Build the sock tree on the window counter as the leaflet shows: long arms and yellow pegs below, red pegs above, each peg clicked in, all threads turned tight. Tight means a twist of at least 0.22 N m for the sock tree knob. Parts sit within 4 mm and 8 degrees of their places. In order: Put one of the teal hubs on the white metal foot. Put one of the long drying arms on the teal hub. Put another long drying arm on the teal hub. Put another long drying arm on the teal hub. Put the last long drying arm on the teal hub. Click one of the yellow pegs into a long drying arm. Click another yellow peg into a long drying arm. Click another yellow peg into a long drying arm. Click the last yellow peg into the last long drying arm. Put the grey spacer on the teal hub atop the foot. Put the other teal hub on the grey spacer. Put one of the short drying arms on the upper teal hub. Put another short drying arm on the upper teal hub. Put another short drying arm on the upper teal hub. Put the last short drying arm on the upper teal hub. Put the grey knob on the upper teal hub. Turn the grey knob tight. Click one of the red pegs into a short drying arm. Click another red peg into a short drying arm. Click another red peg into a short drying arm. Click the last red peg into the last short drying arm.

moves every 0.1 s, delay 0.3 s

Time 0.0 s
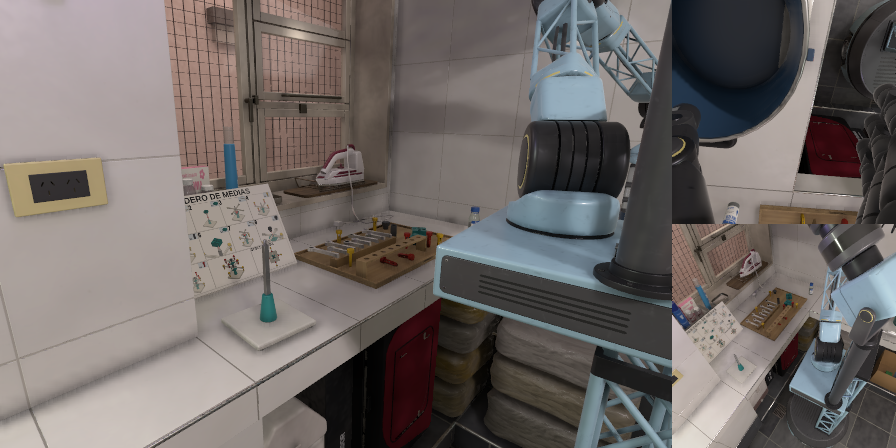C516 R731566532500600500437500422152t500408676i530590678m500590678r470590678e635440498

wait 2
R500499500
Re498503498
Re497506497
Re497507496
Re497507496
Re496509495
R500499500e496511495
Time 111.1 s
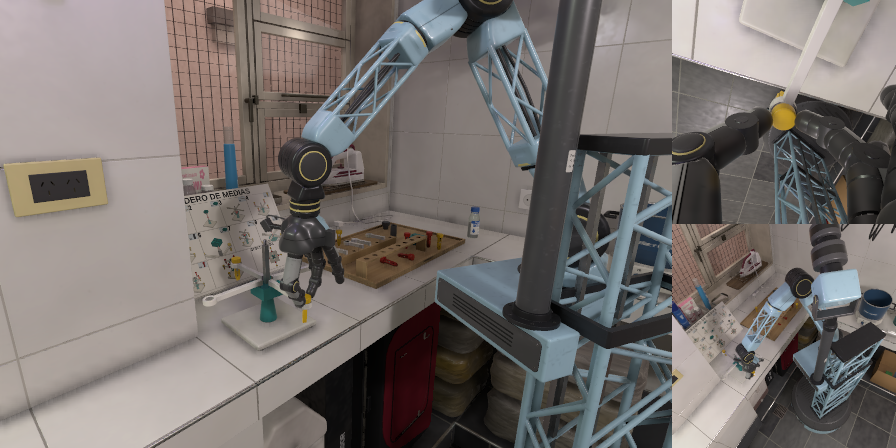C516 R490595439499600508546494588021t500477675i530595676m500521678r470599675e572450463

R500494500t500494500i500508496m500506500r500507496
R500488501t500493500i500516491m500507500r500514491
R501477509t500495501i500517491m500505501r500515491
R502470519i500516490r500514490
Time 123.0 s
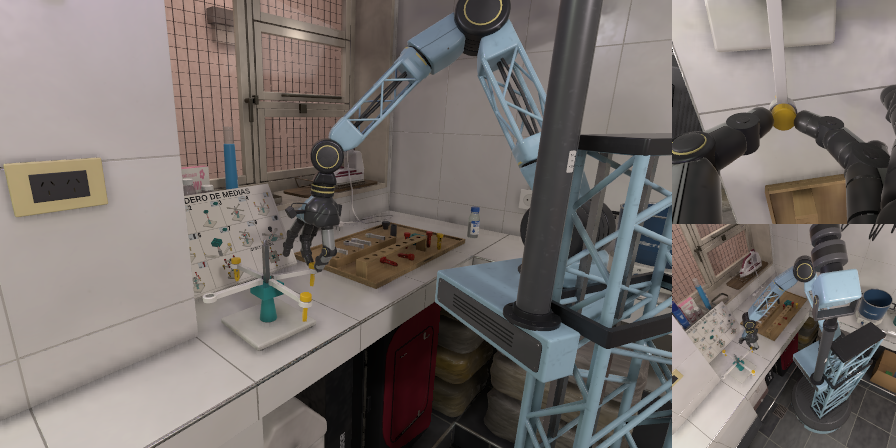C516 R492598492488599498441495580018t500478675i530595676m500519677r470598675e587454496

hold
R499502500501500498500
R499497499503500495500
R498494499504500494500
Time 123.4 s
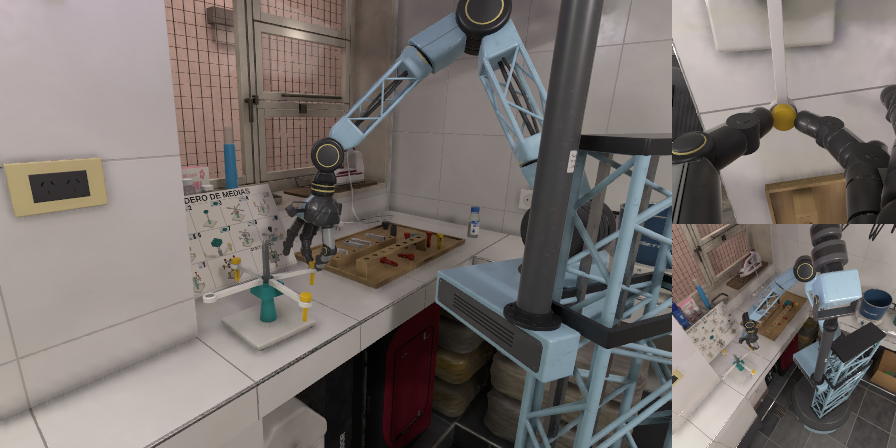C516 R492597492488599498441495580018t500478675i530595676m500519677r470598675e587453496

R498491498504500494500
R499493499
hold
hold
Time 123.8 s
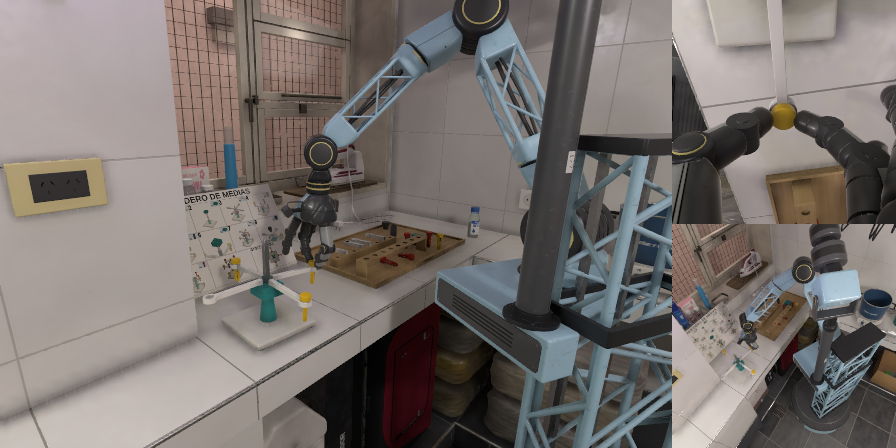C516 R491595492495600501440496580018t500478675i530595676m500519677r470598675e585453494

hold
hold
R501502500499500501500t500513495m500480492r500499500
R501503501t500505499m500493498
R501502501499500501500t500499500m500500501r500501500
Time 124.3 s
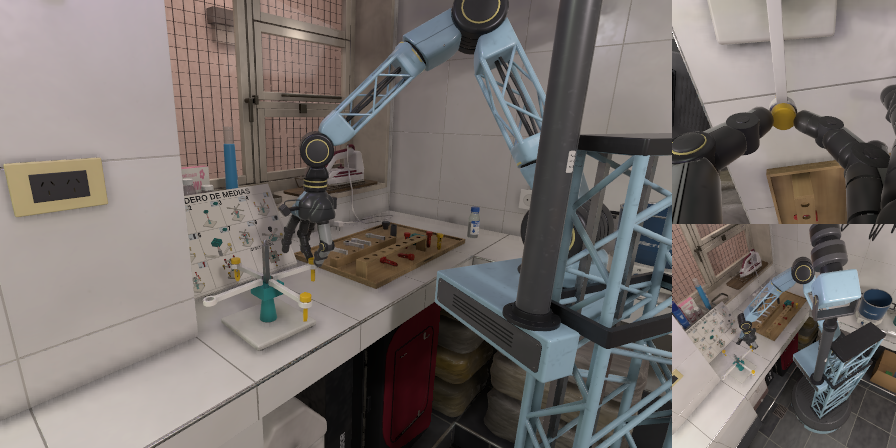C516 R491594492497600503440496580018t500478675i530595676m500519677r470598675e584453493

R500501500m500501500r500501500
hold
R500499500t500499500m500500499
R501494501500499500500t500497499m500502499
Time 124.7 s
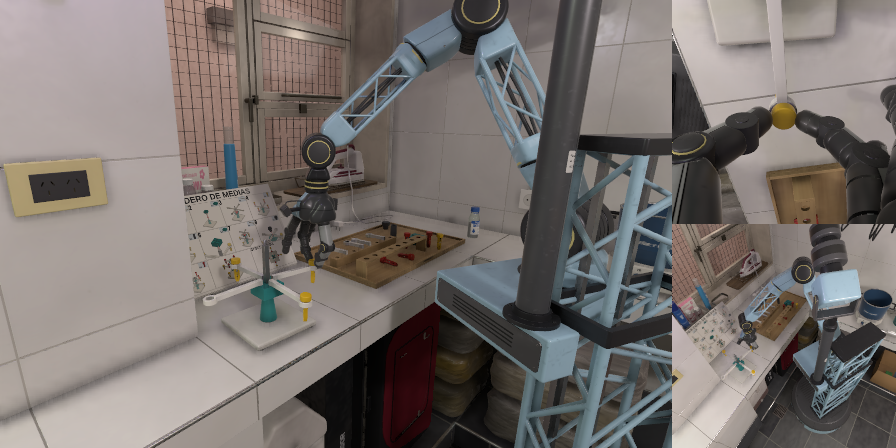C516 R491595492495600502440496580021t500477675i530595676m500521678r470598675e584453493

R504488503500498500500t500498499i500502499m500501499r500501499
R514488513500495500500t500496500i500504498m500504500r500503498
R525492524500490500500t500495501i500515492m500506501r500514491
R535497534500487500500t500495501i500520488r500516490e526490495
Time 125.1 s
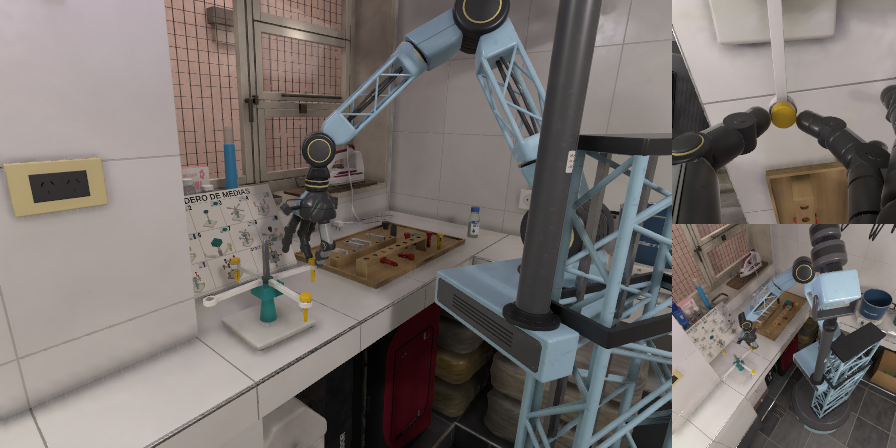C516 R492593493495600501440496580024t500475675i530595676m500522677r470598675e585453493

R539500538500485500500i500519488m500504501r500516489e523489489
R539501538500485500500i500515489r500513490e523491494
R540502539500485500500i500510493r500511492e525495503
R541502541500484499500i500506495m500501500e526498507
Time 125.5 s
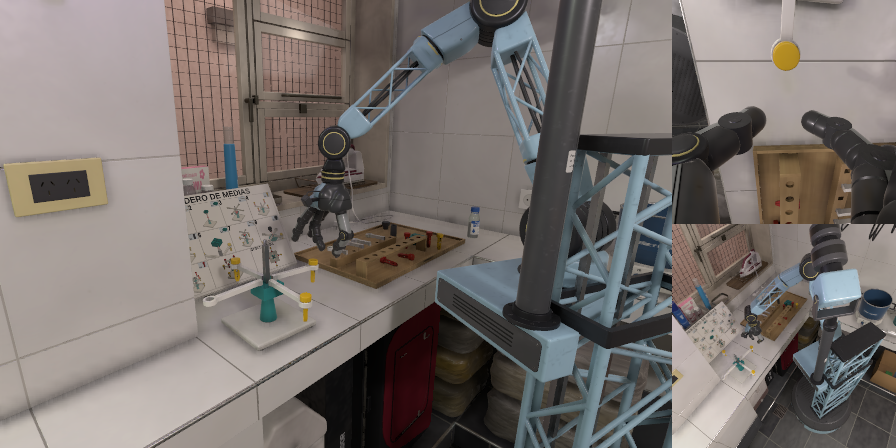C516 R503591504495600501428495569034t500470676i530611667m500528678r470611667e594449492

R542501540501484499500i500503497r500504497e526499507
R541501539501484499500t500499500
R542502540501484500500i500502499
R542503541500484500500r500501499
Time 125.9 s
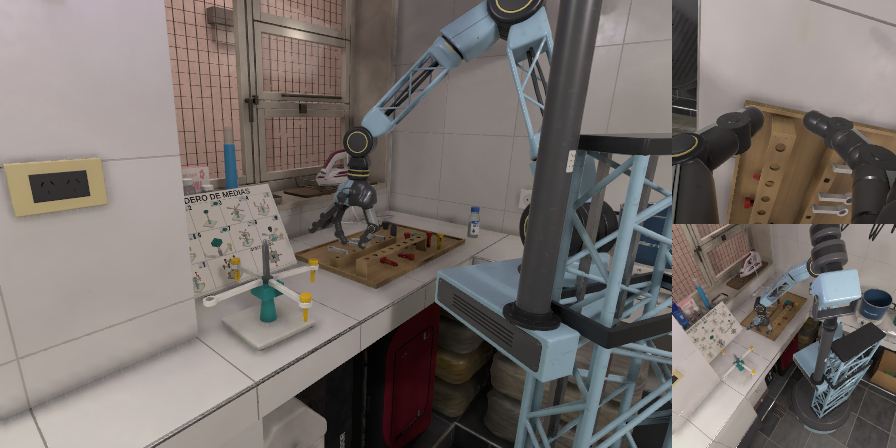C516 R520591521494600500414495550037t500469676i530623658m500529678r470624658e605447492

R543503542500484499500
R544503543501483499500
R545503544501482500500r500502498e529506516
R546503544501482500500e532509519
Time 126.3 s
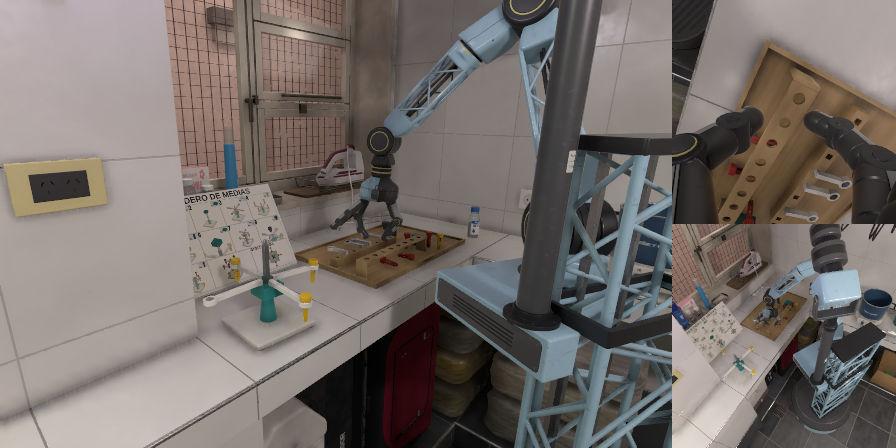C516 R538592538494600499404494528038t500468676i530625656m500529678r470623658e617447495

R547504545501482500500
R546504545501483500500
R546504545501482500500
R546505546501482500500
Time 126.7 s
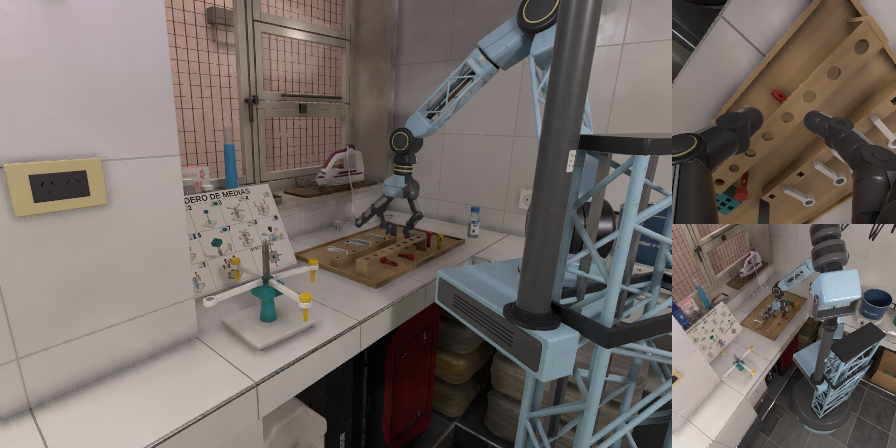C516 R558594557494600498400494501038t500468676i530625657m500529678r470623659e630449503

R547505545501482499500
R546505545501482499500
R546504544501482500500e535523520
R545505544501483500500e536525520
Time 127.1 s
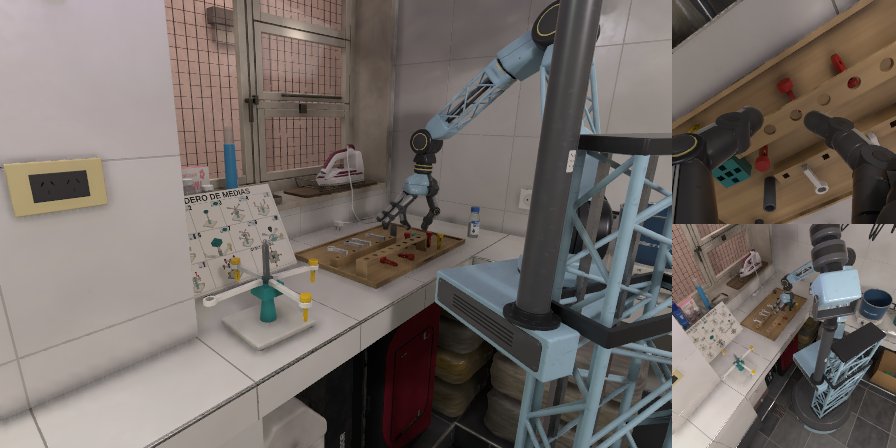C516 R578596576493600497404493474038t500468676i530625657m500529678r470623659e644456511

R541507539501485500500e529523518
R532509532501488500500
R519512520501492500500
R508514508
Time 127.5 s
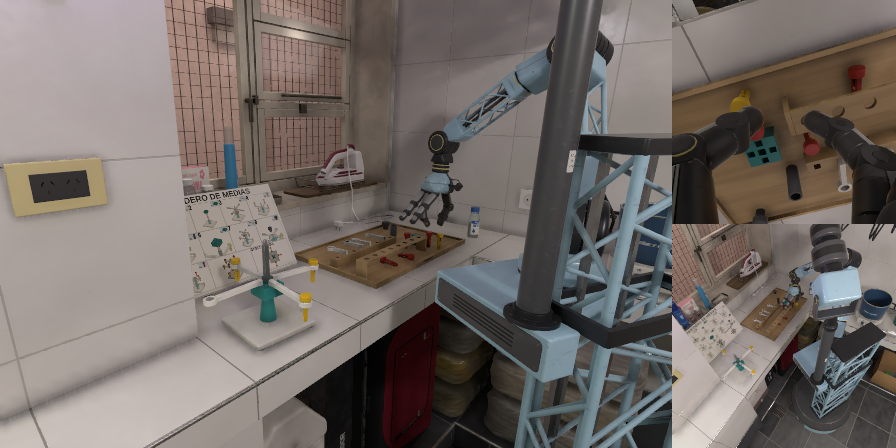C516 R598597595494600496414493450038t500468676i530625657m500529678r470623659e659465520

R501510502
R499504500
R500500499
hold
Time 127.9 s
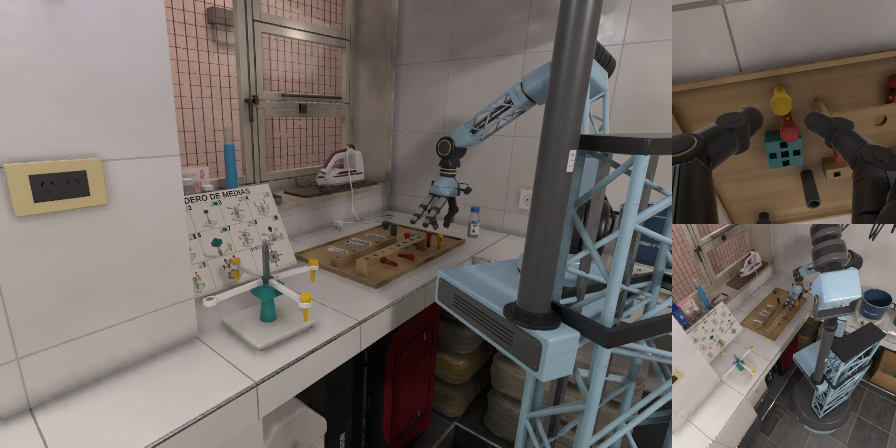C516 R605603602494600496419492441038t500468676i530625657m500529678r470623659e666473526

hold
hold
R500504500
R499509501
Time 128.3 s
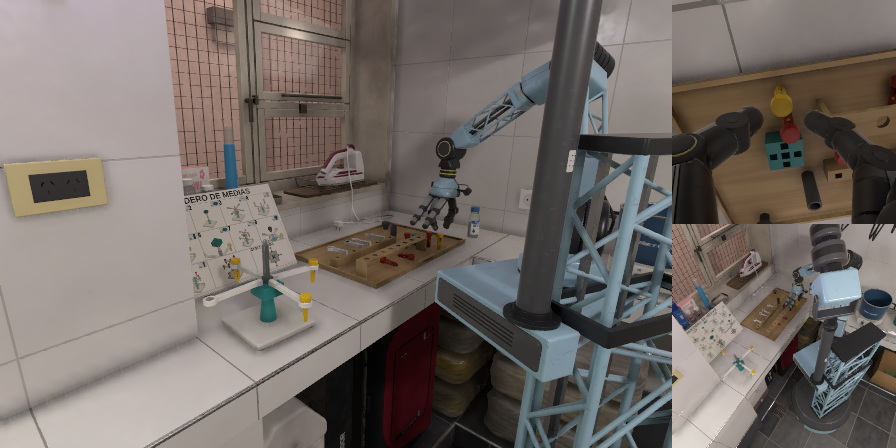C516 R605603602494600496419493442038t500468676i530625657m500529678r470623659e666473526

R499513501500499500500
R499514501t500501500m500498500r500502498
R500513500t500505500m500495500
R500510500t500508500m500491500
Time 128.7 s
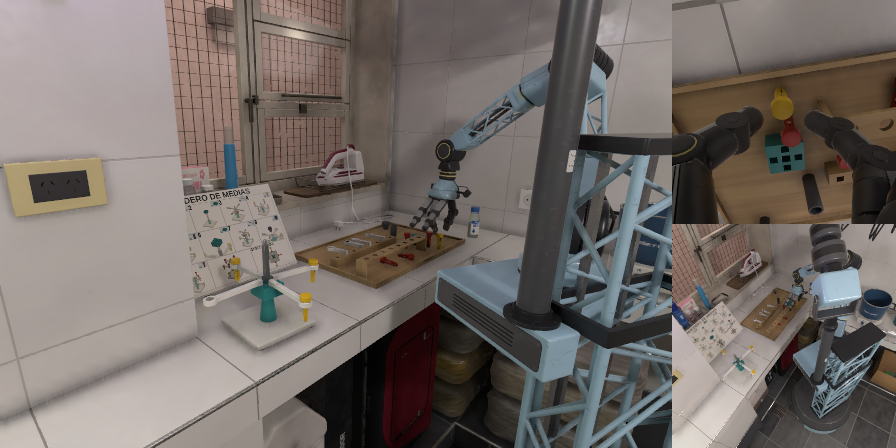C516 R605606603494600496419493442038t500468676i530625657m500529678r470623659e666473527

Rt500511500m500490500
R500501500t500504499i500498501m500493498r500502498
Rt500500501i500499500m500499500r500503497
Rt500505498i500499501m500491497r500502498
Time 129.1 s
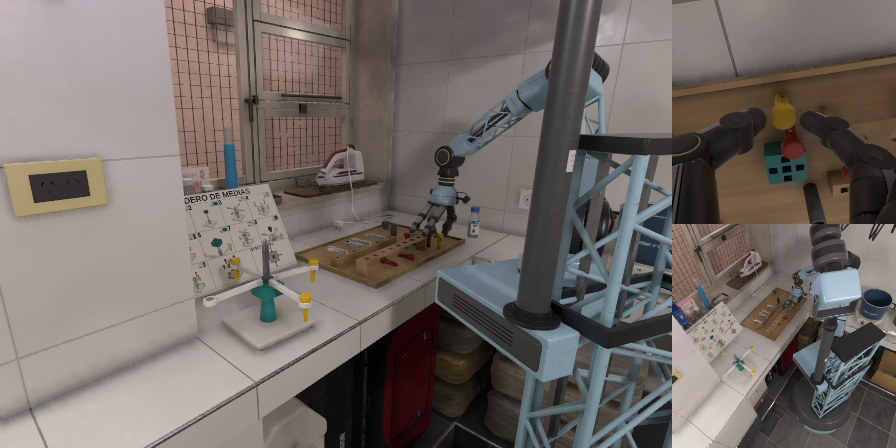C516 R605611603494600496420493441027t500473676i530625657m500524678r470622660e665476530

Rt500513496i500496504m500481493r500499501
R500499500t500520492i500493506m500472487r500495504
R500495500m500473488r500492506
R500490500i500492506m500473488r500491506
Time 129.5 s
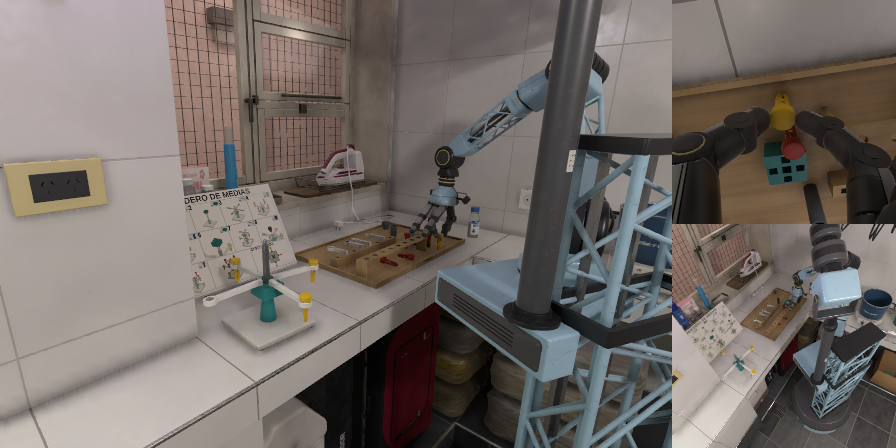C516 R605611603494600496420493441020t500476676i530624657m500520678r470621660e665476530

R500482499i500492506r500492506
R500475499i500492505r500492505
R500470500i500492505r500492505
R500469500i500492505r500496503
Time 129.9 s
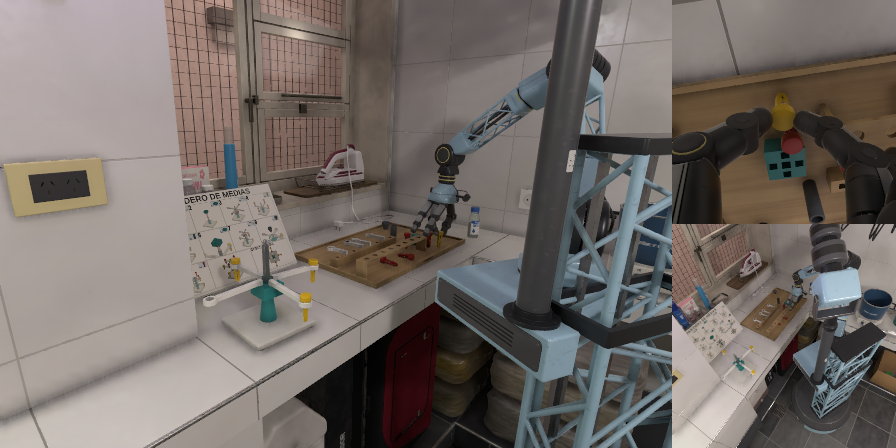C516 R605608603494600496420493441018t500478675i530615665m500519677r470612667e665475529

R500477500i500492505r500495503e502493491
R500486500i500492505r500497502
R500494501i500493503r500502499
hold
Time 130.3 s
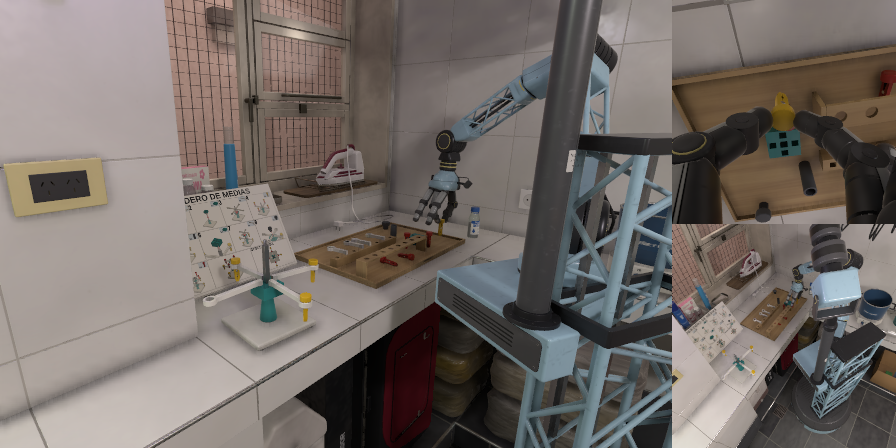C516 R605595603494600497420493441018t500478675i530605671m500519677r470606672e665470523

hold
Ri500497501
R500499500
R500493499
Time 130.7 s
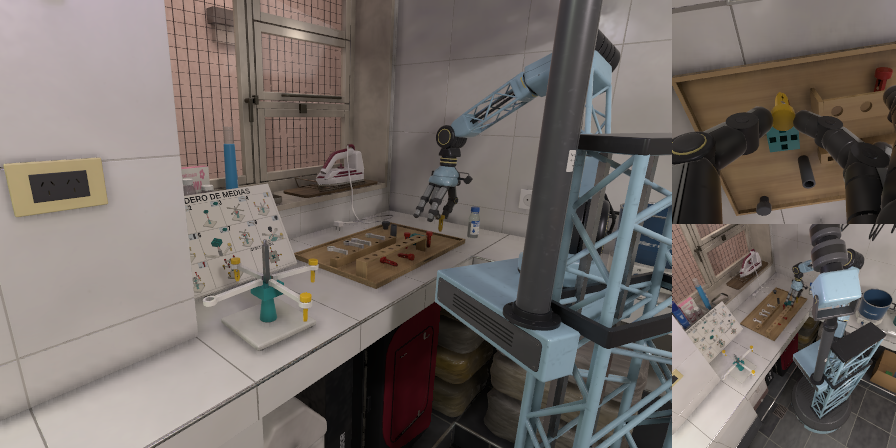C516 R605593603494600496420493441018t500478675i530597675m500519677r470604673e665469522

R499485498
R493475490
R485469480
R474473466500499499500
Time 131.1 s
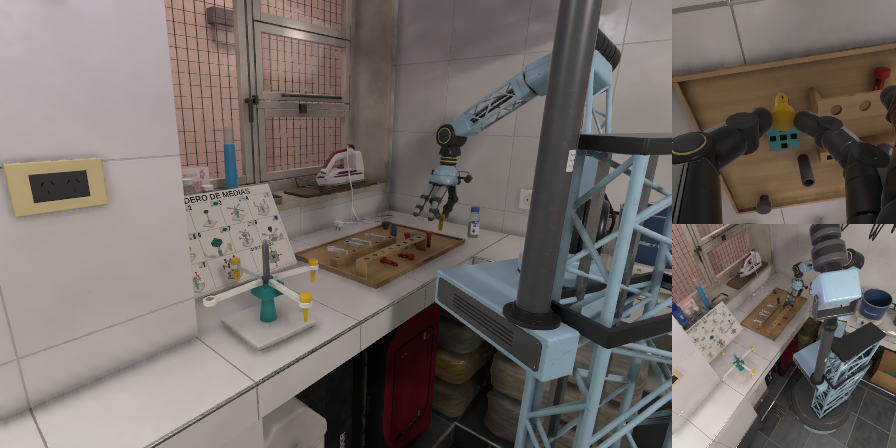C516 R605591603494600496420493441018t500478675i530595676m500519677r470606672e665468521

R465481456
R461486451
R461487449500499500500e481479470
R462487448500498500500
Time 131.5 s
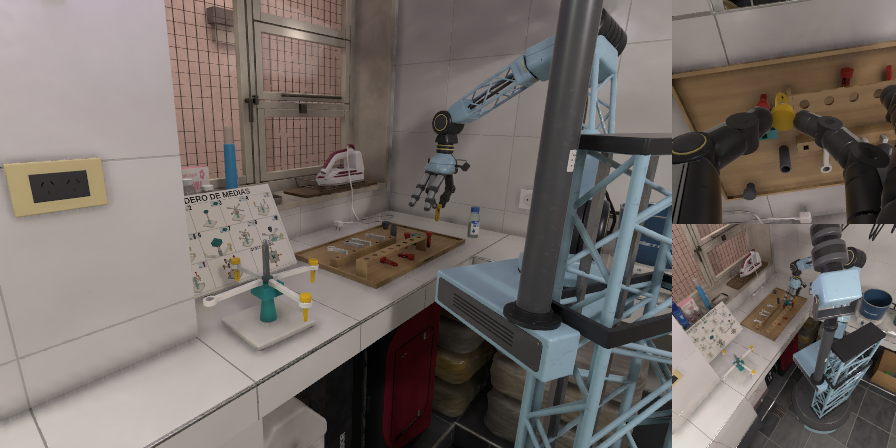C516 R597580592495600497420494440018t500478675i530595676m500519677r470606672e661460512

R462487449
R461487450499499500500
R461487450499498500500
R461488450
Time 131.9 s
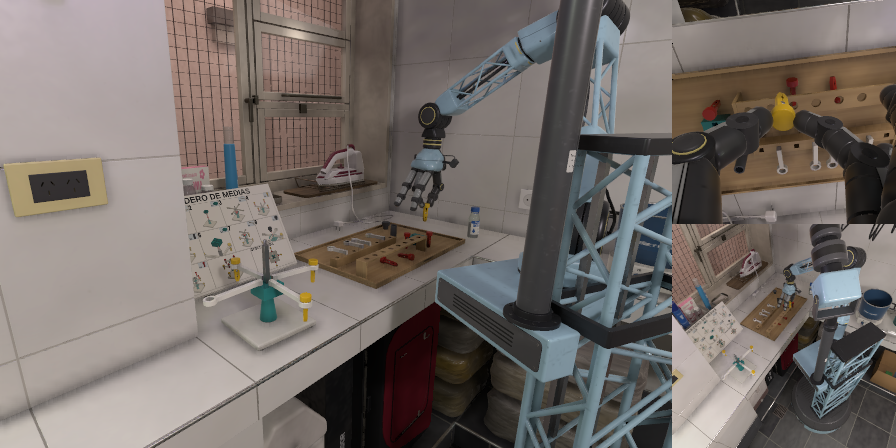C516 R580574570496600498421495439018t500478675i530595676m500519677r470606672e652450498

R460488450500499500500
R458488451500499500500e477490472
R457488451499498500500e479493476
R457489453e480495478
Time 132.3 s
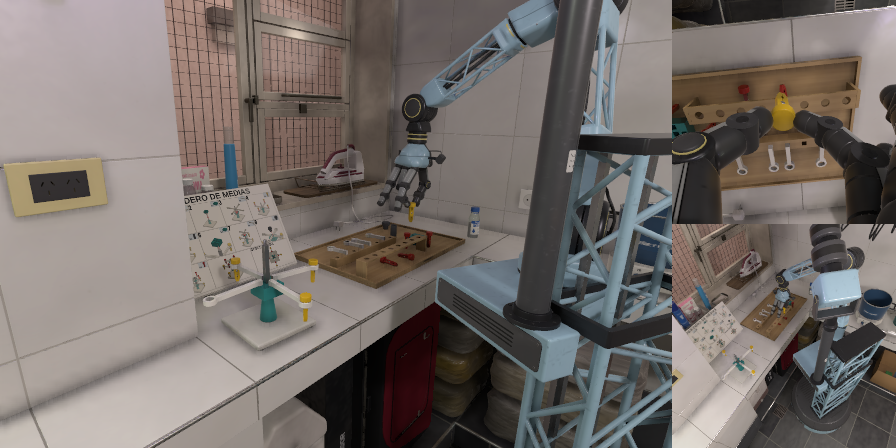C516 R563569549497600498422496437018t500478675i530595676m500519677r470606672e640443484

R457489454499499500500e481496482
R460490459e486498491
R464492464500499500500e493500504
R467494468e495502510
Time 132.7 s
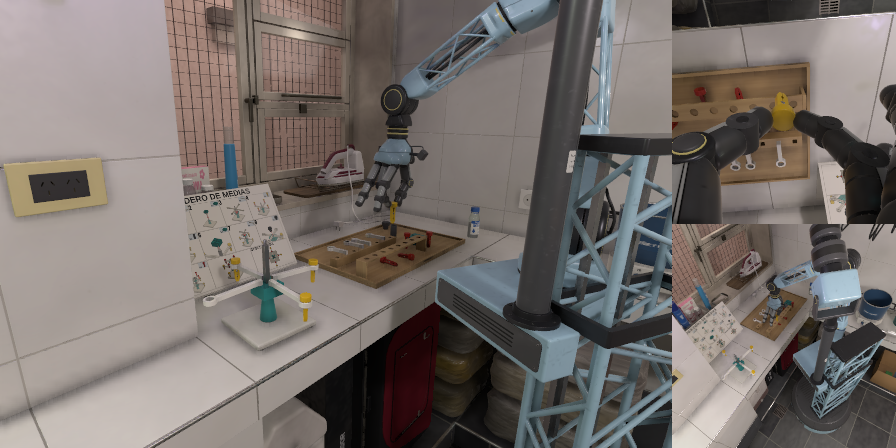C516 R545564528498600498423497436018t500478675i530595676m500519677r470606672e630439471

R469494471499499501500e493502511
R470494473499498501500
R471495474
R472496475
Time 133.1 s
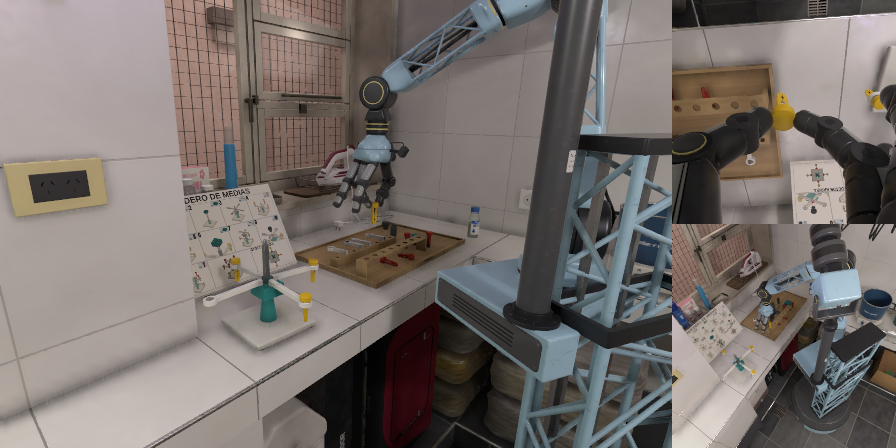C516 R530561513498600499424498435018t500478675i530595676m500519677r470606672e625439470

R472496476
R472495476500499500500
R472496476
R471496476500499500500
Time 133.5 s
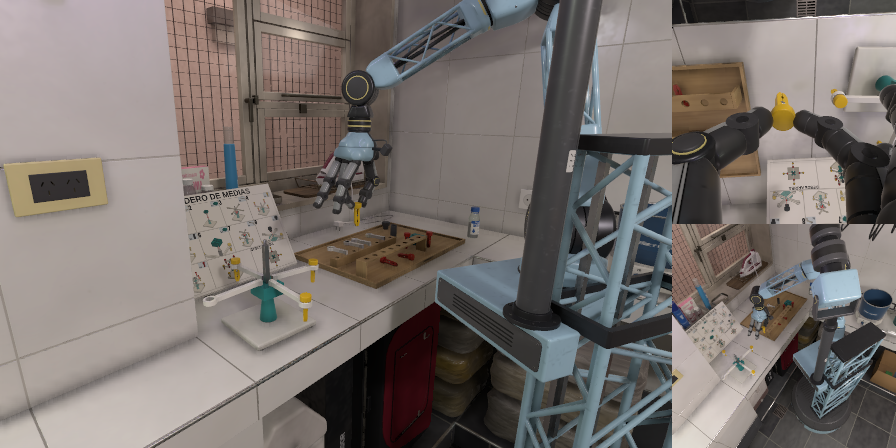C516 R518559501498600498425498434018t500478675i530595676m500519677r470606672e620440475

R470496476
R470496476500499500500
R469496476
R468496476500499500500
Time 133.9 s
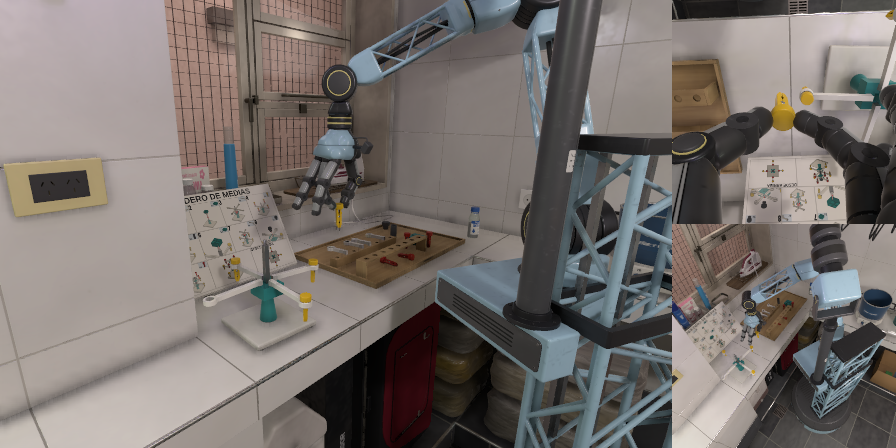C516 R505557491499600499426498433018t500478675i530595676m500519677r470606672e613442482

R466496475
R465496474
R464497473500499501500
R463496472e463516509
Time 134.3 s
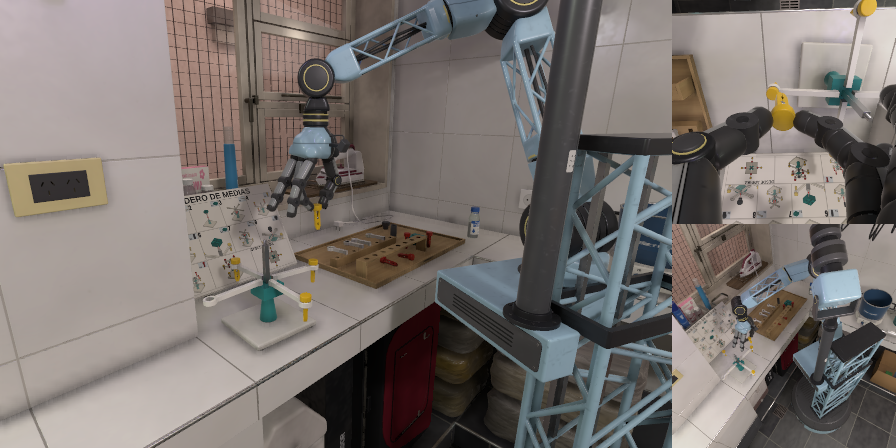C516 R492555481500600499426499432018t500478675i530595676m500519677r470606672e602446489

R460496471500498500500
R459496471
R457496469
R456495467501499501500
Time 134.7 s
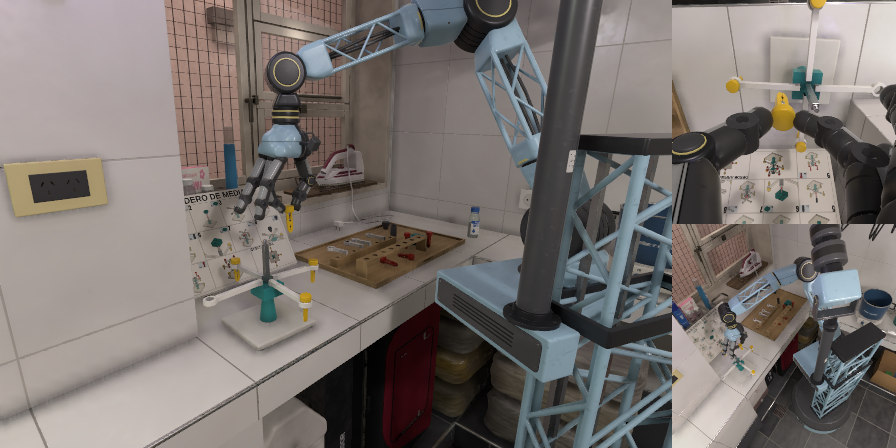C516 R476554469500600499427499431018t500478675i530595676m500519677r470606672e587452493

R455498467
R454503466500499500500
R457512468500499500500e452530487
R464523474
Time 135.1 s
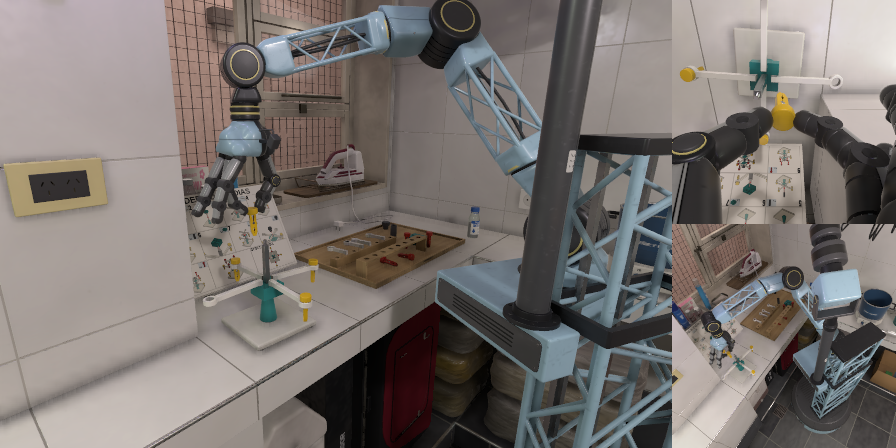C516 R457552456501600500428500430018t500478675i530595676m500519677r470606672e567461491

R474532482500499501500
R485536489
R493537495
R498536499
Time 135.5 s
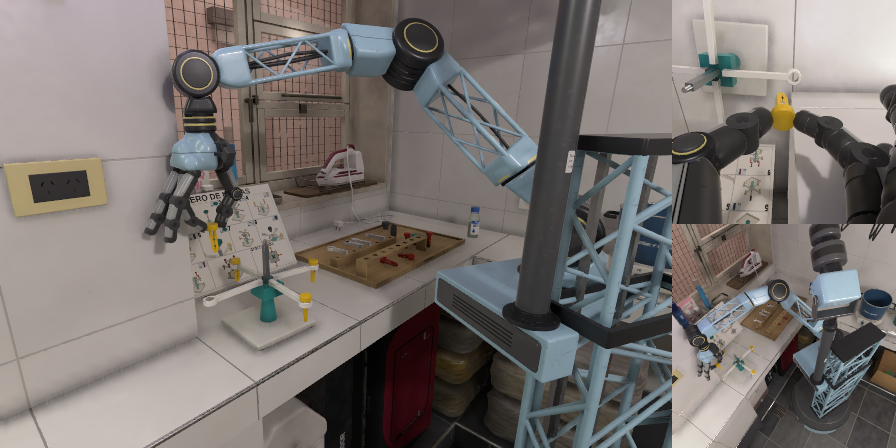C516 R440559443502600500429501430018t500478675i530595676m500519677r470606672e547473485

R500531500
R500524500
R501514500e497505504
R501505500e499503504
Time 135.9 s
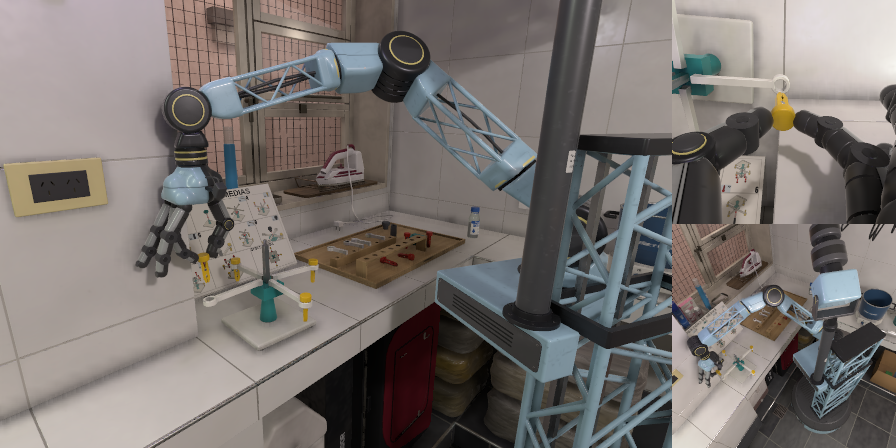C516 R437575441502600500429501429018t500478675i530595676m500519677r470606672e539480484

hold
hold
hold
R502504501
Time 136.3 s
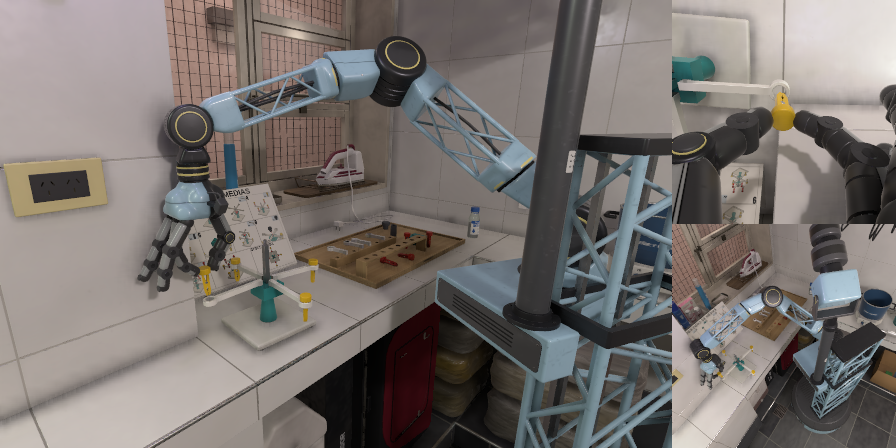C516 R437580441501600500429501429018t500478675i530595676m500519677r470606672e538482486

R503507501501500501500
R502509501
R501509500
R501511500
R501512501
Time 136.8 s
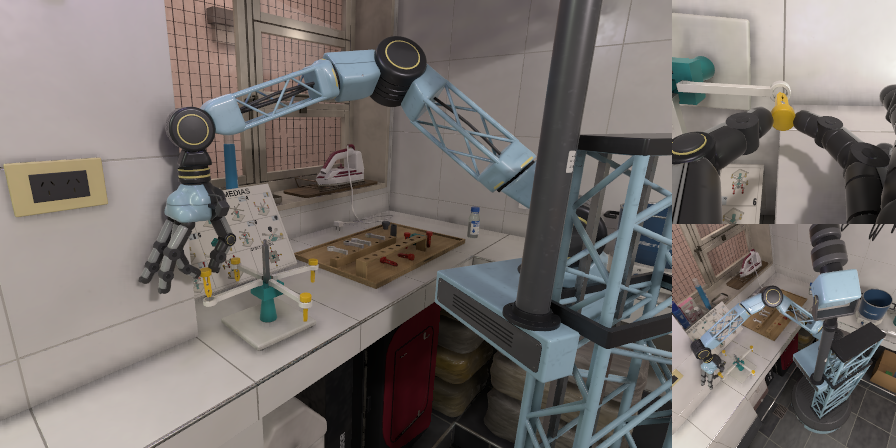C516 R437582441501600500429501429018t500478675i530595676m500519677r470606672e538482486

R500512500501500499500
R499512499502500498500
R499512498502500498500
R500511499
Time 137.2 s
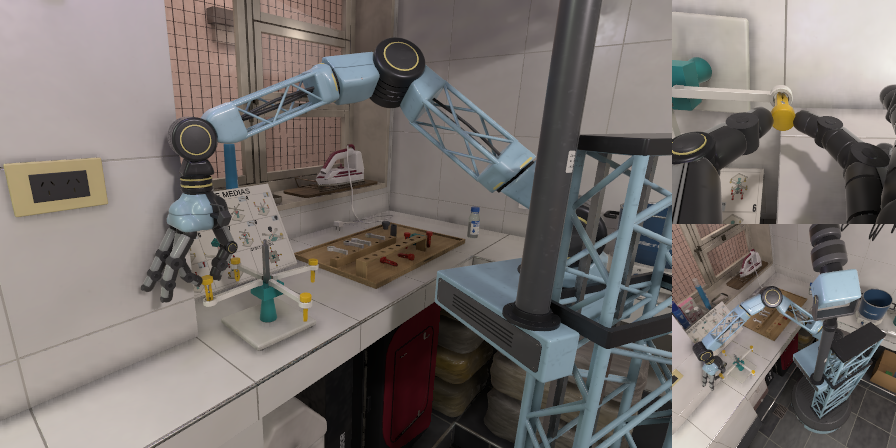C516 R437586441500600500429501429018t500478675i530595676m500519677r470606672e537483486

R501511501
R501513501
R501513501
R501513501
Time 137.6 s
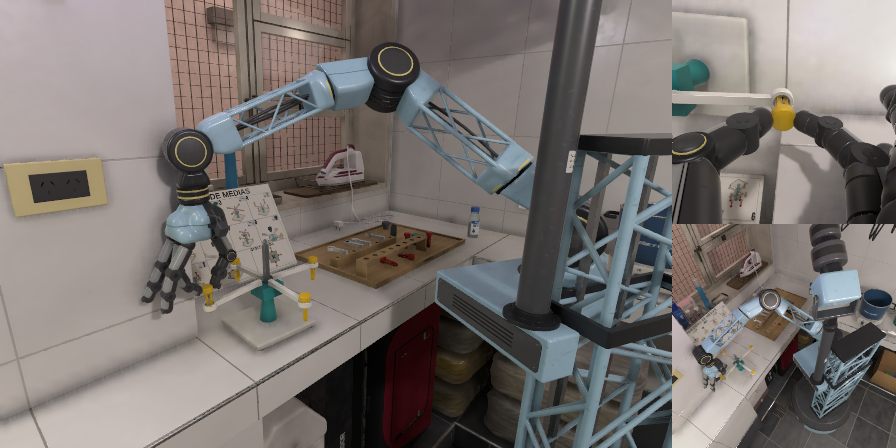C516 R437591441503600503429504429018t500478675i530595676m500519677r470606672e534486485

R501515501
R501513501
R502508501
hold
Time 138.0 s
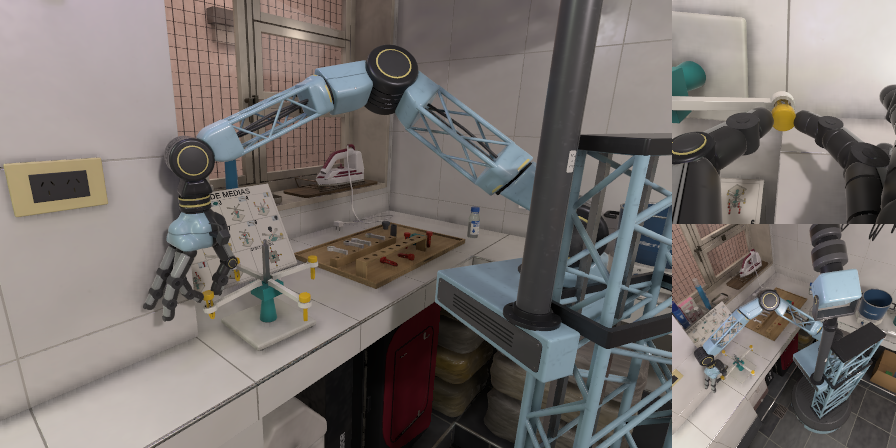C516 R437595441503600503429504429018t500478675i530595676m500519677r470606672e533487485

R501508500500500499500
hold
hold
hold
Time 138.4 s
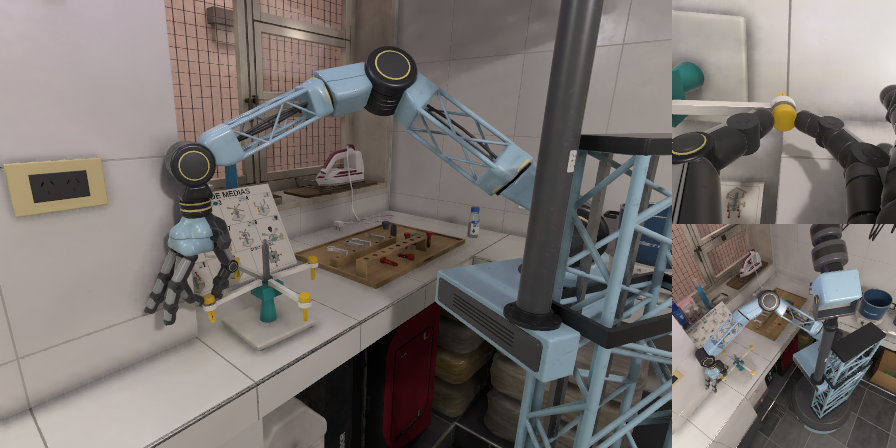C516 R437597441503600503429504429018t500479674i530595676m500520677r470606672e533487485

R502505501497500502500
R502500502496500504500
R503496503495500504500e511495517
R503494503495500504500
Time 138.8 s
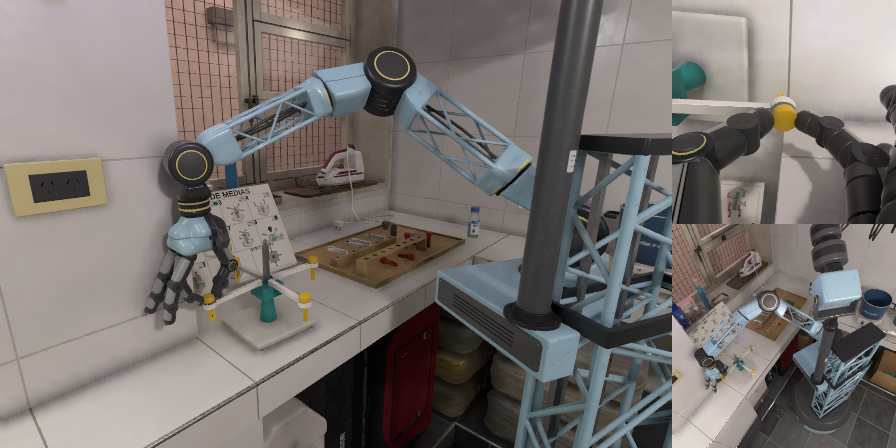C516 R437596441504600504429505429018t500479674i530595676m500520677r470606672e533488484

R502495503
hold
hold
hold
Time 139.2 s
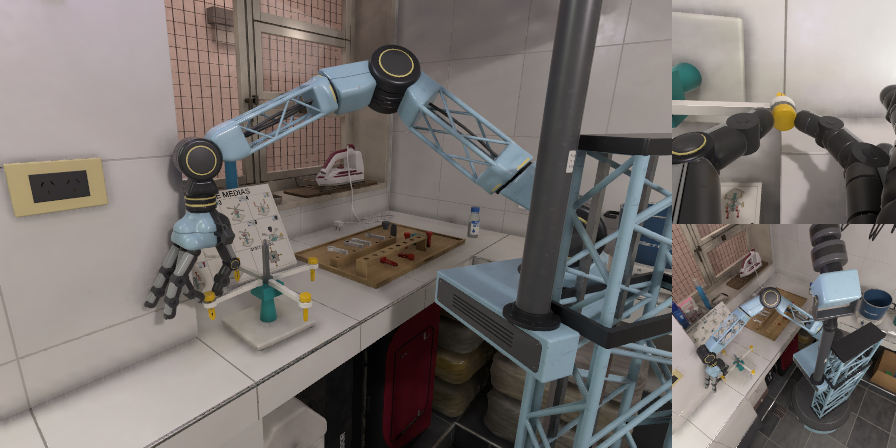C516 R438595442499600498429498429018t500479674i530595676m500520678r470606672e536486489

hold
R500500501t500513496m500478491r500501499
Rt500504499m500492498r500501500
Rt500499500m500500501
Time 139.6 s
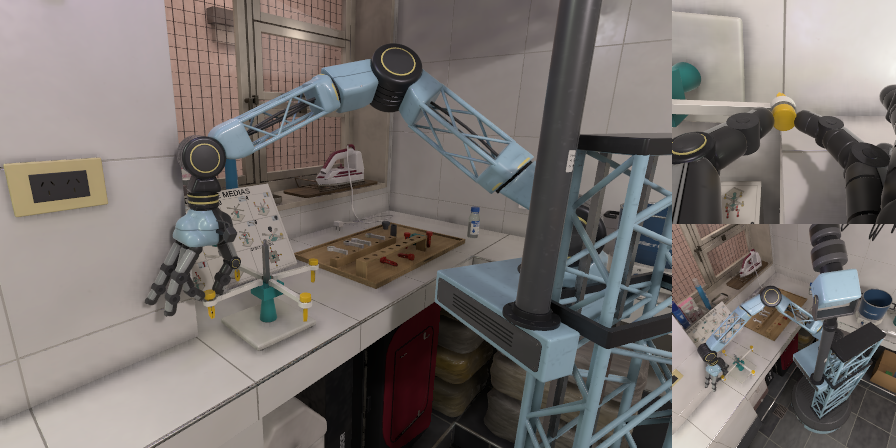C516 R438594442498600497429496429018t500479674i530595676m500520678r470606672e537485490

Rm500501500
Rt500499499
Rm500500499
Rt500497500m500502499
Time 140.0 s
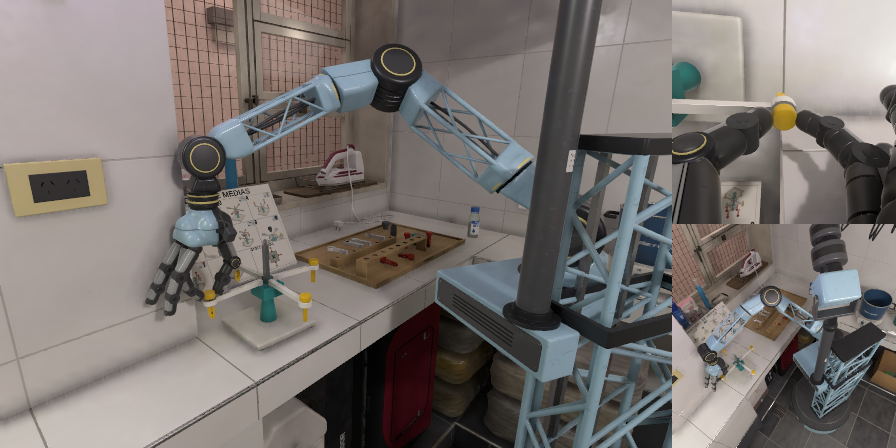C516 R438594442498600497429496429021t500477675i530595676m500521679r470605672e537485490

Rt500496500m500503499
Rt500495500m500504499r500500501
Rt500497500m500502500
Rt500499500r500498501
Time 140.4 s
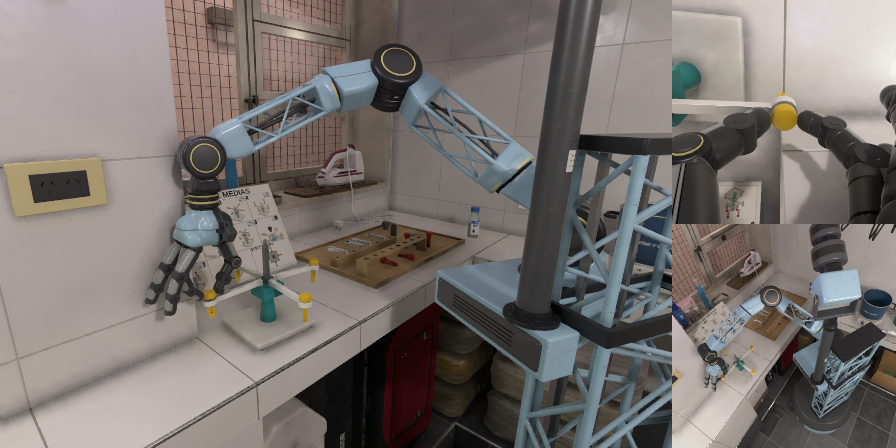C516 R438594442498600497429496429024t500476674i530595676m500523678r470606671e537485490

Rr500499501
hold
Rm500499500
hold
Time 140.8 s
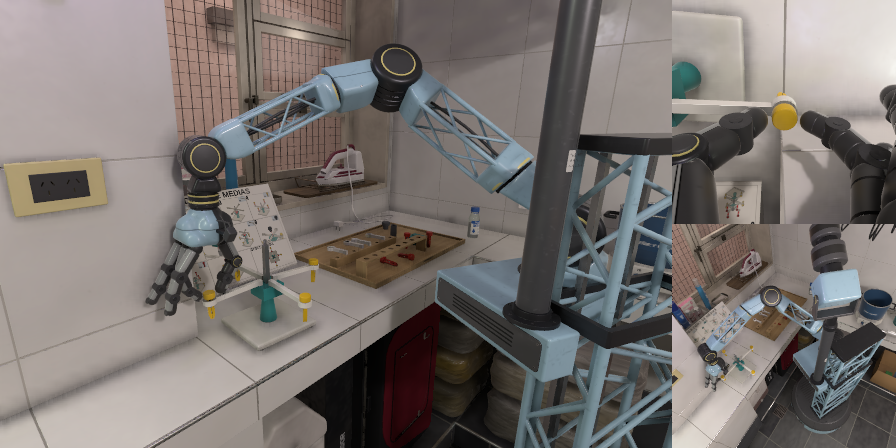C516 R438594442498600497429496429030t500472675i530595676m500526677r470604673e537485490

R501499499
R501498498502500500500t500499501i500530481r500519486
Rt500502501m500496500r500521484
Rt500506501
Rt500505501m500496501
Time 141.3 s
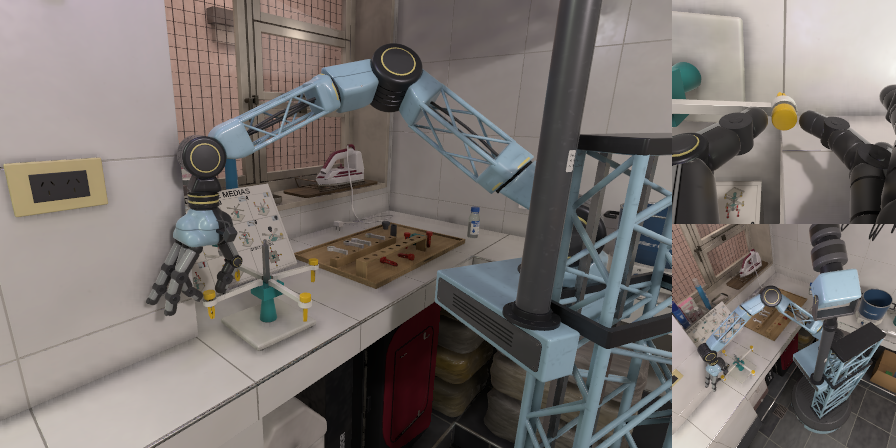C516 R438594442498600497429497429029t500472675i530595676m500525677r470604673e537485490

Rm500496501
R501499500m500501500
Rt500506498i500498502m500490496r500499501
Rt500513495i500493506m500480491r500495504
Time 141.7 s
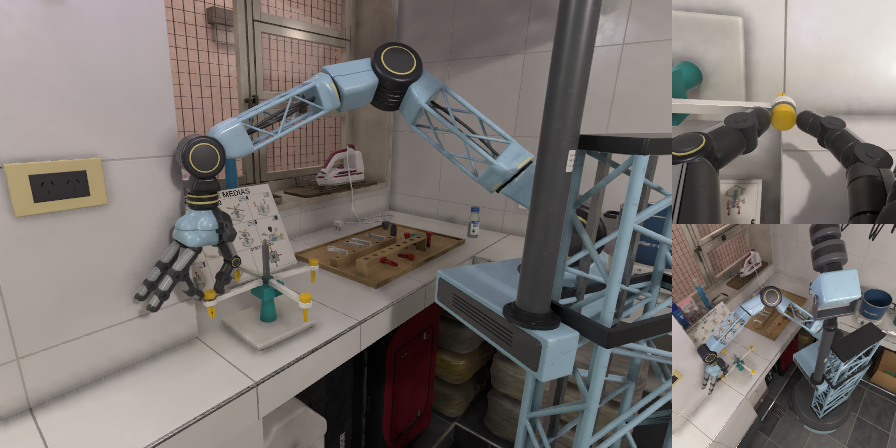C516 R438594442498600499429498429023t500476676i530624658m500522678r470624658e537484489

Rt500519492m500472487r500491507
Ri500492506r500492507
Ri500492506r500492506
Rt500518493i500492506m500473489r500492506
